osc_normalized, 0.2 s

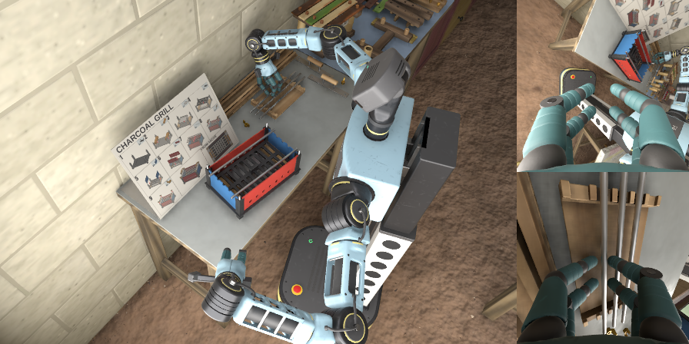R 447 -431 825, -40 16 -90, -84 33 44, 13, tips 19 -15 130, 19 14 131, -19 14 131, -19 -14 131. L 302 432 1100, 13 -63 -77, 14 -75 64, 20, tips 19 18 131, 19 -18 131, -19 -18 131, -19 18 131. Base. Camera 142 840 2157, 15 -54 -83, -95 -31 3

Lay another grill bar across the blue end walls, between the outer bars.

[0.000, 0.000, 0.000, 0.000, 0.000, 0.000, 0.86, 0.000, 0.015, 0.000, 0.000, -0.022, 0.000, 0.000, -0.027, 0.000, 0.000, 0.025, 0.000, 0.000, 0.000, 0.000, 0.000, 0.000, 0.000, 0.64, 0.000, 0.000, 0.000, 0.000, 0.000, 0.000, 0.000, 0.000, 0.000, 0.000, 0.000, 0.000, 0.000, 0.000, 0.000]
